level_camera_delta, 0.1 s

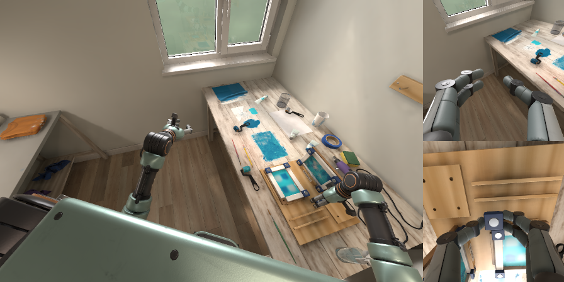R 511 702 183, -1 100 0, -97 -1 -26, 26, tips 0 -21 144, 12 22 146, -12 22 146. L -141 492 482, 16 49 86, 95 17 -27, 34, tips 0 26 145, 12 -25 146, -12 -25 146. Base. Head 14 52. Camera 787, 0 79 62, 100 0 0

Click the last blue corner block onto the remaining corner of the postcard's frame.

R440500513500500501485t500527487i500476491m500476491 L500500500500500500501t500500500i500499500m500500500 B500500500
